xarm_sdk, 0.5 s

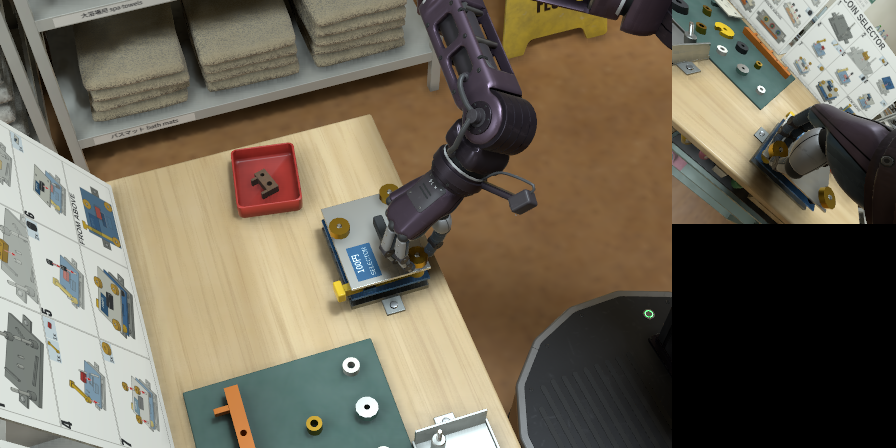R 470 -63 912, 1 1 -100, 100 6 1, 17, tips 11 24 104, 21 52 106, 5 54 105, -9 35 47, -18 35 43. Base. Camera 766 552 1923, -18 -56 -81, -94 34 -3
arm.set_servo_cartesian([470.1, -63.1, 912.4, 179.6, -0.4, 93.5])
arm.set_gripper_position(180)
arm.move_thumb(11.4, 23.6, 104.1)
arm.move_index(21.2, 52.4, 105.5)
arm.move_middle(5.3, 54.0, 105.3)
arm.move_ring(-8.5, 35.3, 47.3)
arm.move_little(-18.1, 34.8, 42.7)
base.move(0.0, 0.0, 0.0)

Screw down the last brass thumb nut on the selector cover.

arm.set_servo_cartesian([470.1, -63.2, 912.1, 179.8, -0.4, 93.4])
arm.set_gripper_position(281)
arm.move_thumb(11.5, 18.0, 103.8)
arm.move_index(21.4, 59.6, 105.4)
arm.move_middle(5.4, 60.3, 105.1)
arm.move_ring(-9.1, 35.8, 46.8)
arm.move_little(-17.6, 34.1, 43.5)
